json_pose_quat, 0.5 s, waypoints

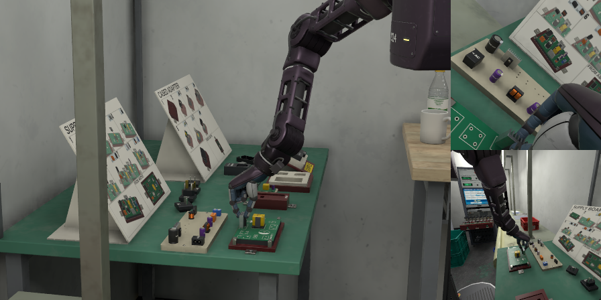R 345 -340 55, -1 0 -100, 93 -37 -1, 0, tips 12 31 104, 13 47 105, 5 38 53, -9 36 47, -18 35 43. Base. Camera 642 1290 579, -15 -96 -22, -99 15 1
{"arm": {"position": [0.345, -0.340, 0.055], "rotation": [0.001, -0.827, -0.563, 0.003], "gripper": 0.000, "thumb": [0.012, 0.031, 0.104], "index": [0.013, 0.047, 0.105], "middle": [0.005, 0.038, 0.053], "ring": [-0.009, 0.036, 0.047], "little": [-0.018, 0.035, 0.043]}, "base": [0.000, 0.000, 0.000]}

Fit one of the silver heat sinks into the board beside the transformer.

{"arm": {"position": [0.344, -0.340, 0.051], "thumb": [0.013, 0.040, 0.101], "index": [0.014, 0.038, 0.102], "middle": [0.005, 0.037, 0.053]}}
